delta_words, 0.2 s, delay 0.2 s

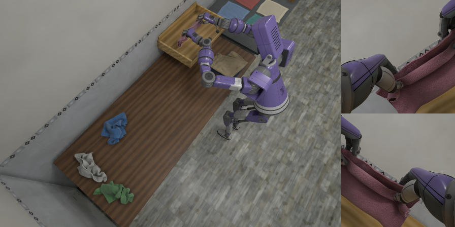R 255 1225 1382, -65 69 33, -61 -73 31, 3, tips 15 42 125, 21 61 126, 4 59 126, -12 51 120. L 143 1225 1238, -54 69 48, 51 72 -46, 3, tips 16 -38 124, 21 -56 127, 4 -56 125, -13 -53 121. Base. Camera 1583, 2 91 41, 100 -2 0

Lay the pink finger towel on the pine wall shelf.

R left 49 down 14 away 35 tipaway 1 ccw 1 tipleft 2 close 3t504531483i499480491m501488494r501499499 L left 49 down 15 away 34 tipaway 2 ccw 1 tipleft 1 close 3t504470485i499523490m500508496r501503499 B500500500
